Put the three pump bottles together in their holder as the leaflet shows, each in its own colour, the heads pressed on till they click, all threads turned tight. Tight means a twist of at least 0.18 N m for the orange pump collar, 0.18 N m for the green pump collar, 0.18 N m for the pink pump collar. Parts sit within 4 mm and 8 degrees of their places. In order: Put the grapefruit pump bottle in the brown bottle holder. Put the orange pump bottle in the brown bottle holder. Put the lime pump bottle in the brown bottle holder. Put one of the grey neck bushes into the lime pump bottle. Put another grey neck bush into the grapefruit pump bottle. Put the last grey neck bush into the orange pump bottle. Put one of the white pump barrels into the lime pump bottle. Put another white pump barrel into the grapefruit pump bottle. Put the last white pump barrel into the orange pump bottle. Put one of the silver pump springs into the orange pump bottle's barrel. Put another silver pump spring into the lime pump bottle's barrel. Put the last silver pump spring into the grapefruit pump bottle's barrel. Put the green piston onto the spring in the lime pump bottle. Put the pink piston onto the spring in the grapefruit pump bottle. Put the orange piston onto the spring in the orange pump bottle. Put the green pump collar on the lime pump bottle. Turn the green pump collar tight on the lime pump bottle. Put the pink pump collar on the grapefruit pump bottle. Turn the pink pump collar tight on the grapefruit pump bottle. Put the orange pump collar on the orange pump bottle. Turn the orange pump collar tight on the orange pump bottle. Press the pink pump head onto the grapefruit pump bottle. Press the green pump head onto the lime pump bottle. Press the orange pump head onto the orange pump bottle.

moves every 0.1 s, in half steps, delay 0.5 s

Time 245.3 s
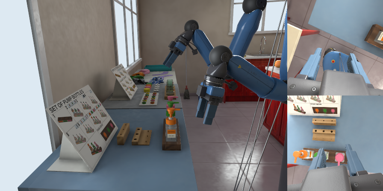C514 R530538538442581492487500599045e617550549 L552576435476597497486500599059e637555446

hold
hold
hold
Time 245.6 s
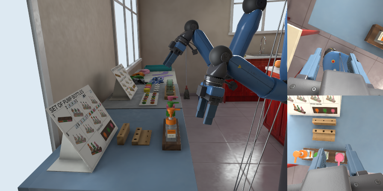C514 R530538538442581492487500599045e617550549 L552576435476597497486500599059e637555446

done
